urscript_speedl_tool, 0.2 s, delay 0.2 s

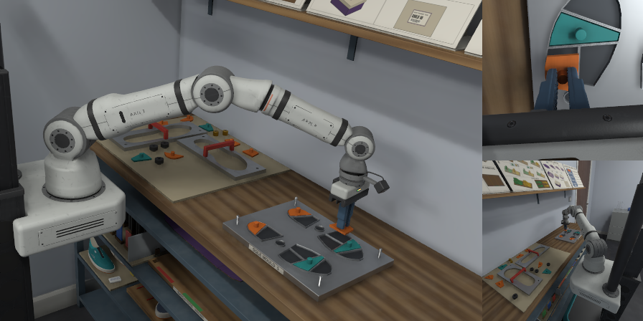R 326 696 1213, -1 100 0, -69 0 -72, 12. Base. Camera 763, 4 41 91, 100 -9 0

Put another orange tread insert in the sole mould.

speedl(in_tool([0.000, 0.000, 0.041, 0.00, 0.00, 0.00]), a=5)
rq_move(254)
set_base([0.000, 0.000, 0.00])
